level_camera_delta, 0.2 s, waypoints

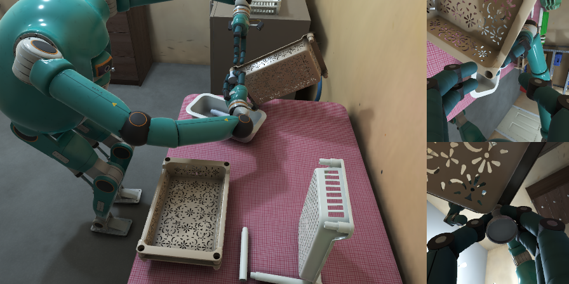R 67 574 943, -6 -12 99, -48 87 8, 7, tips 0 -13 144, 12 11 146, -12 11 146. L 84 530 1006, -10 57 -82, -18 -82 -55, 50, tips 0 34 145, 12 -33 147, -12 -33 147. Camera 1475, 0 68 73, 100 0 0

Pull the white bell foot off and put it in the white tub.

R500500500500500500493t500527485i500477488m500477488 L486505506494486532501t500501500i500500500m500500500
